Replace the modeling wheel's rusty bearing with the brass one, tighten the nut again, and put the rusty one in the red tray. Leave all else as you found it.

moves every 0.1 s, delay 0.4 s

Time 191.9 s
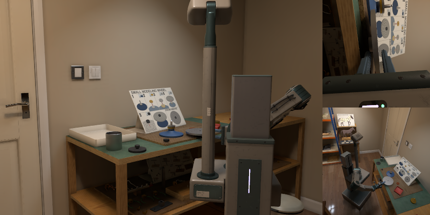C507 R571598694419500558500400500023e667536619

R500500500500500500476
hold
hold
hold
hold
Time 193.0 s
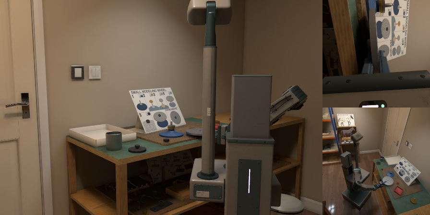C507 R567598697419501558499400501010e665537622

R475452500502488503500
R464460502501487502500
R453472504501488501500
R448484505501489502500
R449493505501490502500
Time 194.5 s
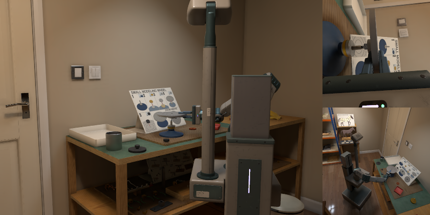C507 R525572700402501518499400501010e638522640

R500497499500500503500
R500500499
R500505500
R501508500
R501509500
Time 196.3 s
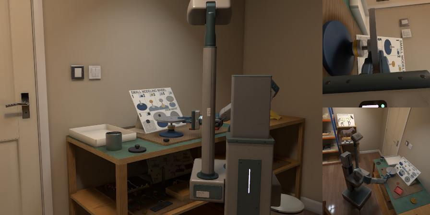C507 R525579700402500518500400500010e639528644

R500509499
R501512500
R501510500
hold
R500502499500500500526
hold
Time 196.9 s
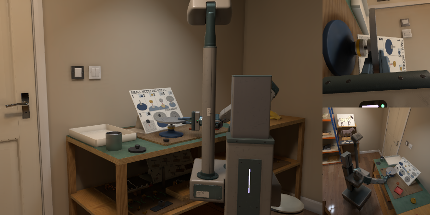C507 R525581700402500518500400500010e639529645

hold
hold
R502500500
R508499499
R515500498
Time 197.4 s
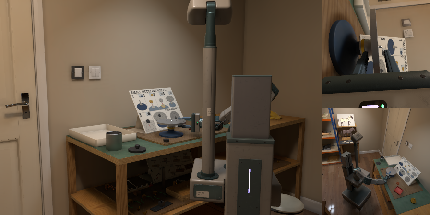C507 R525583700402500518500400500036e639531646

R522500496
R525500495
R527500495
R526498495502500499500
R525492494508500494500
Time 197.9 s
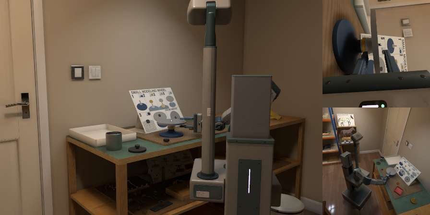C507 R529583699402500518500400500036e641530644

R522485494516499487500
R511480493525497480500
R499480492531494476500
R490483488533491475500
R486487486533489474514
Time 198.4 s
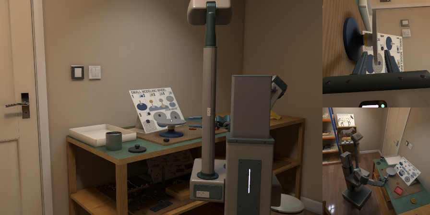C507 R542582697402504519495400493036e646525636

R483491484532487474500
R480494481531485474500
R477498479530482475500
R475500478528480475500
R473502477526478475500
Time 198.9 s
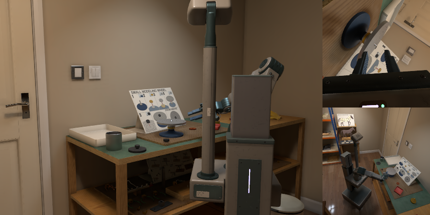C507 R540573692408536517462429441036e635502623

R473503475525476476500
R473504475524473476500
R474504475522471476500
R474504476520470476500
R476504477517469477500
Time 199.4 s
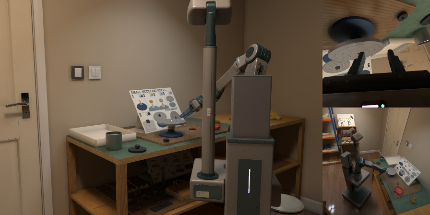C507 R528573681426566514471486405050e614487612

R478507479515467477500
R481509481513466478500
R484513483511465478500
R487516485509464479500
R489520487506463479500
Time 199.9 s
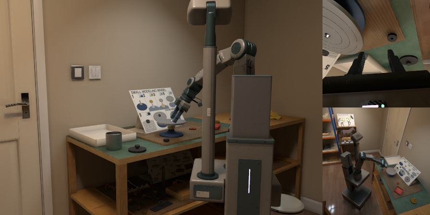C507 R516575669449585509519522404050e595481605

R493523490503464480500
R497524494501468482500
R500522497500474486500
R501513499499485492500
R501505499500494497500
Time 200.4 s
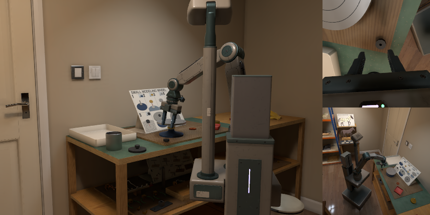C507 R507583660484599503583515447050e584485614

hold
hold
R499508500
R499516499
R499522499
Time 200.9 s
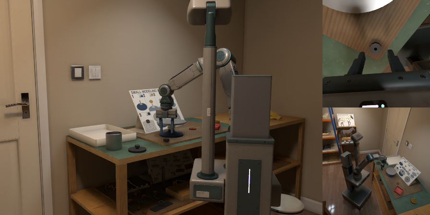C507 R507591659500600500597500475050e577491624

R499522499
R500519500
R500515500
R501509500
hold
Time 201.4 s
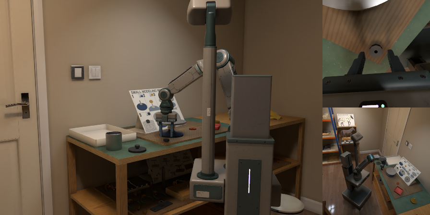C507 R506596658500600500597500475050e576493626

hold
R500499500
hold
hold
R500500500
hold
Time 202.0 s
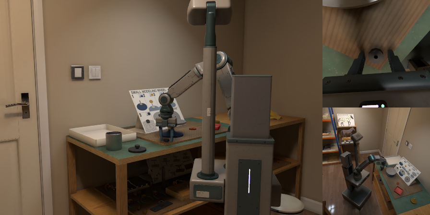C507 R506602658500600500597500475050e574495629

R500500501
hold
R500500500
hold
R500500500500500500460
R500500500500500500460
R500500500500500500462
hold
R500497500
R500492500
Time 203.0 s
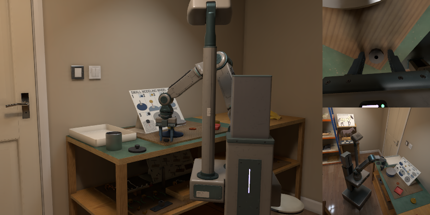C507 R506603659500600500597500475038e574495629

R500482500500497500500
R501472500500491500500
R501464503499486500500
R502462507499483500500
R503464512500481500500
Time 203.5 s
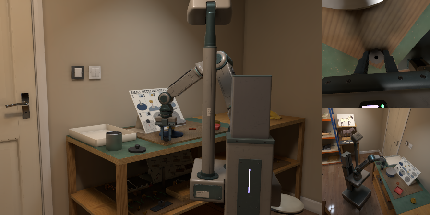C507 R506600659500600500597500475032e574495629

R504468516500481500500
R505473522500481500500
R506479528499481500500
R507485534499481500500
R508490539500481500500
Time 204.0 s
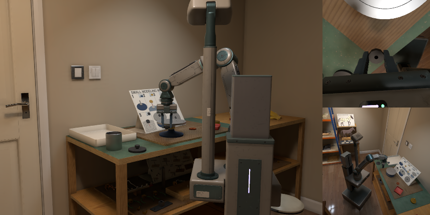C507 R507584661500600500600500499032e580491625

R509494543500481500500
R510497545500481500500
R509500543500482500500
R508502539501483500500
R507504532501485500500
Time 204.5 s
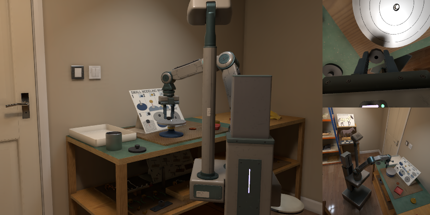C507 R511574679500600500593500536032e583495631

R505507524501487500500
R503507515500490500500
hold
hold
hold
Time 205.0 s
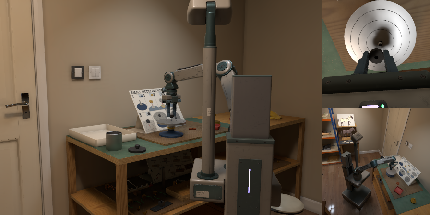C507 R515574697500600500580500560032e584506643

R501500500
hold
hold
hold
hold
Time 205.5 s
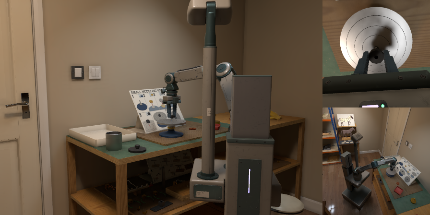C507 R515576701500600500575500567032e584508646

R499502501
R498503502
R498505502
R499505501
R500506500
R501505500
R501505500
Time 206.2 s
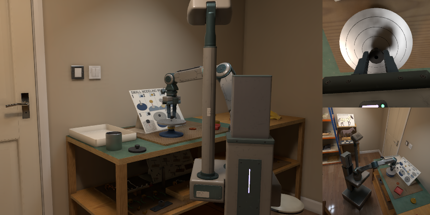C507 R515577702500600500575500566032e583509646

R501507500
R501507500500500499500
hold
hold
R501507500499522500500
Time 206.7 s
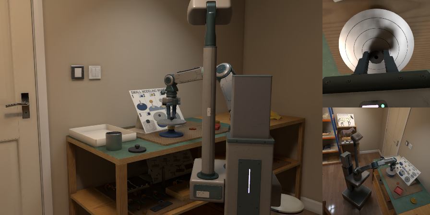C507 R515579702499600500575500566032e583509647

R501507500499544500500
R501506500499555500500
R502503499499556499500
R501503498499556500500
R501502498499557500500
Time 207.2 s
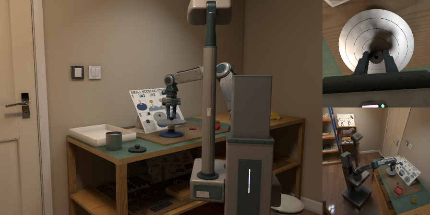C507 R514580702499600501586500551032e583509646

R501502498499557500500
R500502499499556500500
R500501499500556501500
R500501499500556501500
R500501499500557501500
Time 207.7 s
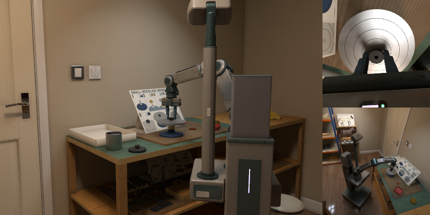C507 R515580702500600501590500457032e578505641

R499501499500557501500
R499500500500556501500
R499500500500556501500
R499500500500556501500
R499500501501556501500
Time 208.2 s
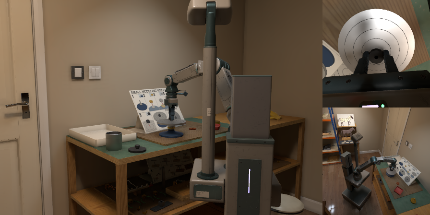C507 R515580702500600500514500401032e572502637

R499499501501556500500
R499499501500556500500
R499499501501556501500
R499499501501555500500
R500498501500555500500
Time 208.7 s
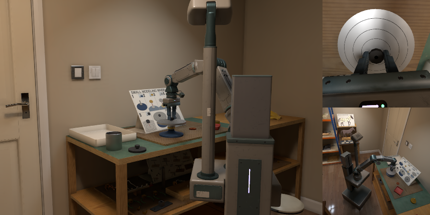C507 R515580701500600500432500426032e567500633

R500498501501556500500
R500498501501556500500
R500498501500556500500
R501498501500556500500
R501497501500556500500
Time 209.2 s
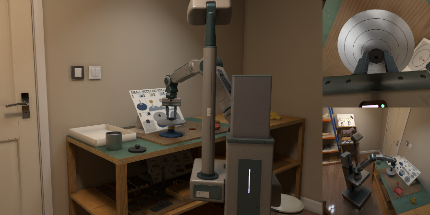C507 R515580701500600499401500515032e562499630

R501497501500556500500
R501497500500555500500
R501497500500555500500
R501497500500556500500
R501496499500556500500
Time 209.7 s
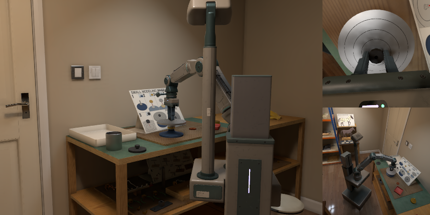C507 R514580702500600500467500594032e556499626

R501496499500554500500
R501496499500542500500
R501496499500530500500
R501496499499523500500e491502496
R501497499499522500500e475508489
